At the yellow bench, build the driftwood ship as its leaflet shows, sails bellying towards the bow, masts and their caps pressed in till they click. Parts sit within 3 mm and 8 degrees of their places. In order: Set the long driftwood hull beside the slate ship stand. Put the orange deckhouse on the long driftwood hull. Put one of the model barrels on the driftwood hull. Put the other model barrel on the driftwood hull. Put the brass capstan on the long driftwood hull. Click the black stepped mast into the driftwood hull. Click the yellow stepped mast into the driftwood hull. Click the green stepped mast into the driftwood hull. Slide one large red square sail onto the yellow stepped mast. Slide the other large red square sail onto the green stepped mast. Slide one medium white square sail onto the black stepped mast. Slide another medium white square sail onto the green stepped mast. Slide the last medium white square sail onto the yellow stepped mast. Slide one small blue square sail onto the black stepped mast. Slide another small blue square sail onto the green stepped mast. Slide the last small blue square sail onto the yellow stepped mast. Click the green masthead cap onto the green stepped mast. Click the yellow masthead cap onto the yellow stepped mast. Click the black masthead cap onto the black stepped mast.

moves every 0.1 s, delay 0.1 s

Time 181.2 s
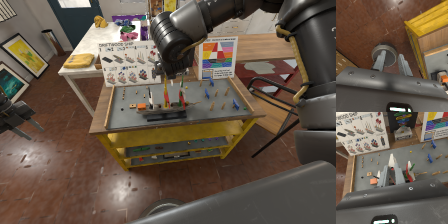C550 R502585385494565576599495513016e554505336 L371617322511599492555501583035e359529269

R496509504
R500515500
R501521500
R500522500
R500519500e494510504
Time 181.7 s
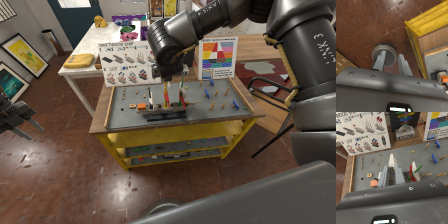C549 R500592388493564576599495513016e552511339 L371617322511599492555500583035e359529269

R500520500e493511504
R500523499e493514505
R500525499
R500523500
R500517500
